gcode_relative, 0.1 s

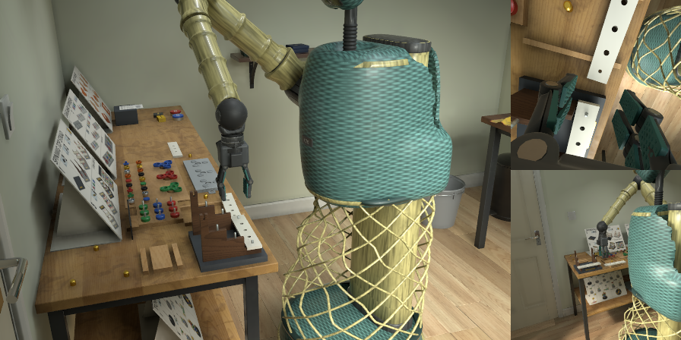R 490 75 108, 1 1 -100, -98 21 0, 60. Base. Camera 1031 1366 711, -40 -84 -36, -90 44 -3

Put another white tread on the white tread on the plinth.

G91 G1 X-5.0 Y-22.7 Z-3.2 A-0.1 B0.0 C-0.4 S59.7
